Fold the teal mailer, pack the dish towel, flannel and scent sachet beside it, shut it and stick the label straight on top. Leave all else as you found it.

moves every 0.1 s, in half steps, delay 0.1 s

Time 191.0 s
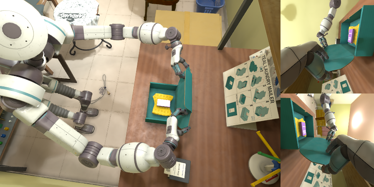C566 R553729312580551532477477595058t521518653i530596654m506596655e419753269 L563728389569551449546523585058t521482653i530404654m506404654e446736488

R493504512480530501500 L491506488520468497500
R491506511480532501500t500504500 L487506491522468496500t501498500
R489508511480532503500 L483508492522468498500t501494500i500503500m500501500
R483506513480532503500t502505500 L479508491522470498500t502490499i500505500m500503500
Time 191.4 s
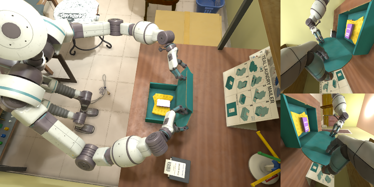C566 R551729312583555506499491600058t519518653i530596654m506596655e415754266 L561729388579555473526509596058t520483653i530405654m506404654e444730495

R478506517480530503500 L473508491518472499500t502488499i500506500e501474518
R467506524486522502500t503504500 L460506484512478499500t502492499i500503500
R457504533t504504500m500501500 L449502479506488500500t503494500m500502500
R451502540502498501500t504505500 L440502471501502502500t503500500i500494500m500498500
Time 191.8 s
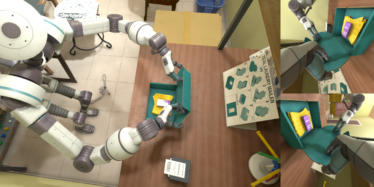C566 R544729316582555488514501599059t519516653i530596654m506596655e411756264 L554729387583555491511499599051t518480653i530410654m506407654e444727499

R450500545508490500500t505507500 L441500466492512502500t504500501m500497501
R456502550514480498500t504508500 L446502463487520504500
R462502552518474499500t504507500 L450502462482526503500t503497500
R475504552520470499500 L461502457480530503500
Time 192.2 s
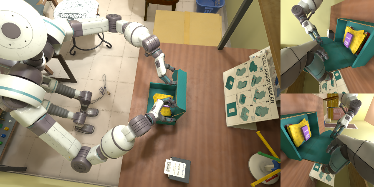C566 R535729326584555502503493600056t522520653i530596654m506597654e407760264 L542728379580555477523507597059t521484653i530404654m506404655e440730501

R486502541520468499500 L473502464478532504500t503495500
R493500489518470499500t501504499e493508504 L497500513480528503500t502494500
R494498431516476500500 L513496569482524503500
R485496398514478498500 L512494603484522502500
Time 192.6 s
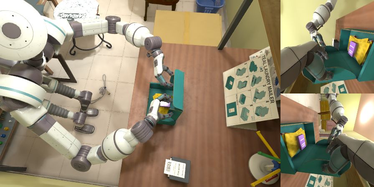C566 R532728326582552525483481597053t523523653i530596654m506597654e405762264 L540728380573552455541519589055t523479653i530404654m506404655e437734503

R477494401514480498500t499500500 L502494599486520502500
R483494436t499497500 L499496565492512500500t499500500e476508519
R493498473t498496501 Lt498502500e492498510
R499500496500498500500
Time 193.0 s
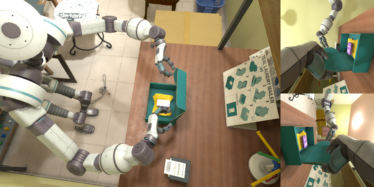C566 R529727313579550535474475593054t523522653i530596654m506597654e402761260 L540727393568549446549525584053t523478653i530404654m506404655e432736506

hold
L501498502
hold
hold
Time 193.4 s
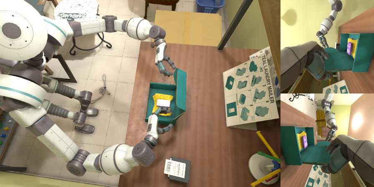C566 R529727313579550536474475593056t521520654i530596654m506597654e402761260 L540727393568550446549525584055t521479653i530404654m506404655e432736507

hold
L498500501
hold
hold
hold
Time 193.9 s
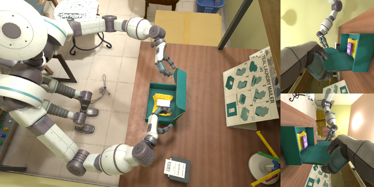C566 R529727313579550536474475593056t521520654i530596654m506597654e402761260 L539727393568550446549525584055t521479653i530404654m506404655e431736507

R497498482508506512500t500496500i500503500m500503500 L505498517496496516500t500504500i500497500m500497500
R495494466513514525500t500495500i500505500m500504500 L507494533493490529500t500506500i500495500m500494500
R494492456515516533500 L510492545493486535500i500495500
R494494456515516533500m500502500 L508492543493486535500
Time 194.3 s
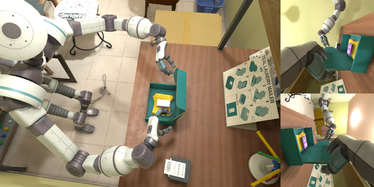C566 R528727308575557534483467593063t521516654i530600655m506600654e401759257 L540726398563556447541533585063t521484653i530400654m506400655e431733509

R494494456517516533500 L510492545493486535500
R497496457517516531500 L511494540493486535500e499470519
R500494463517516531500 L511496534495486535500
R503494472515516531500 L514496527495484535500
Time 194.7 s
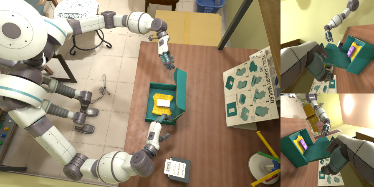C566 R527726299564569534502454589066t521515654i530601654m506601654e400756253 L542726407553569450522546586066t521485653i530399654m506398655e431728513

R508496483513516534500 L514496515496484536500
R514498492513516534500 L518498503497482536500
R518498499513518532500 L518498497497482534500
R519498501513518532500 L517498493497482534500
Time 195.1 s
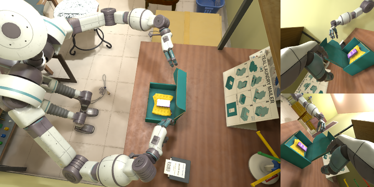C566 R528726296550579535524449582066t521515654i530601654m506601654e403751251 L544725409539579453499551586066t521485653i530399654m506398655e433723513

R518496499513518532500 L517498495497484534500
R518496499515518531500 L517496495497484534500
R518498497515518531500 L517498495497482534500e519474493
R518500499513518532500 L520498497497482534500e520474490
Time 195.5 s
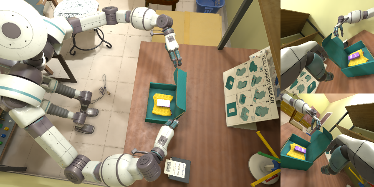C566 R531726296538585536544449574066t521515654i530601654m506601654e406748251 L547725409526585455479551584066t521485653i530399654m506398655e437720511

R518498499513518532500 L520498497497482534500e520476488
R518498499512516530500 L518498497495482535500e521480486
R518500497512516530500 L518500497497482534500
R518500497513518532500 L518500497497482534500
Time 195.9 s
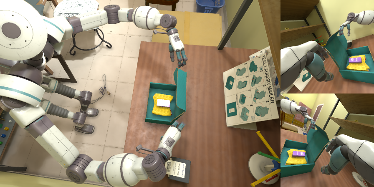C566 R534726296520589542565456562066t521515654i530601654m506601654e412743252 L550725408508589454454544577066t521485653i530399654m506398655e442715508

R520498497513518532500 L518500497497482534500
R518500497513518532500 L518500497497482534500
R518500499513518532500 L520500497496482532500
R524500504512516530500 L522500488496484532500
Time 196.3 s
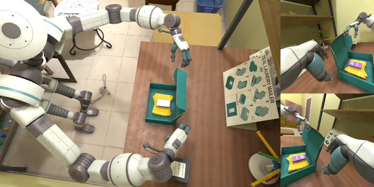C566 R537726296505587548582468548066t521515654i530601654m506601654e416739253 L554725407492587452435532569066t521485653i530399654m506398655e446711504

R542502532508512523500 L530504457498488523500e536484457
R558504561506508513500 L539504425499494513500e545486438
R550504584 L524506406e540494441
R527504590 L501504406500498500500e526498460
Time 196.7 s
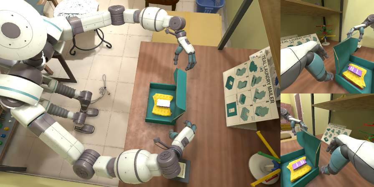C566 R546726304496584554589478540066t521515654i530601654m506601654e426735261 L559725397482584449426522563066t521485653i530399654m506398655e454709493

R510498589 L484498411e517502470
R499496581499500496500 L477494423e511504478
R482502561499500490500 L462502446499500490500e492512508
R460514542497500482500 L449512473497500482500e472520541
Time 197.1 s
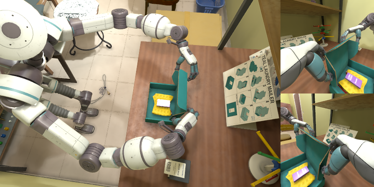C566 R548726321498585553588477541067t520514653i530601654m506601654e427739266 L557725380483585450426523563067t520486653i530399654m506398655e456710489

R440524525498500478500 L434524495496500478500
R431534519498500478500 L428534503496500478500t501499500
R431544513499500480500 L429544507496500478500
R435550512499500482500t501501499 L433550506495500483500
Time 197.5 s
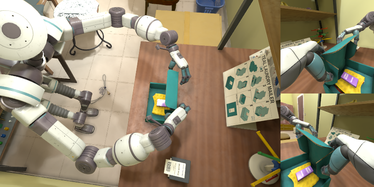C566 R536731327510585551584465541067t521514653i530601654m506601654e413752261 L544730378496586448430535563067t521486653i530399654m506398655e446716502

R444562507499500490500 L444562507t502499500e454526544
R456568506 L457568508e465522530
R469568500501500502500 L470568510e474522520
R481564497501500504500 L480564510501500504500
